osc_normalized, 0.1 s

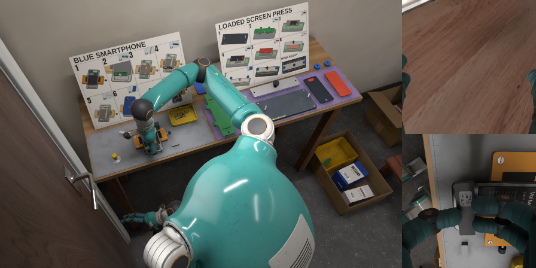R 424 -28 838, 0 0 -100, 89 -46 0, 9, tips 0 -16 129, 12 10 131, -12 10 131. L 313 204 593, 47 52 -71, -80 -8 -59, 126, tips 0 75 145, 12 -74 147, -12 -74 147. Base. Camera -115 340 1903, 34 -42 -84, -77 -63 1

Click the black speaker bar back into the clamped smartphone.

[-0.007, -0.013, -0.004, 0.000, 0.000, 0.000, 1.00, 0.000, 0.000, 0.000, 0.000, 0.000, 0.000, 0.000, 0.000, 0.000, 0.000, 0.000, 0.000, 0.000, 0.000, 0.000, -1.00, 0.000, 0.000, 0.000, 0.000, 0.000, 0.000, 0.000, 0.000, 0.000, 0.000, 0.000, 0.000]
